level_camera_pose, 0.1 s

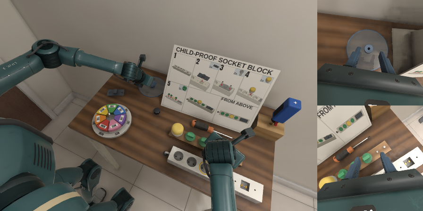R 239 569 217, 44 81 39, 67 -1 -74, 54. L -52 629 595, 33 81 49, 83 0 -55, 50. Base. Camera 692, -1 82 57, 100 1 0
R560642304544581539567499426054 L487657399533581549583500445050 B500500500

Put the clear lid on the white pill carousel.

L487658399533581549583500444050
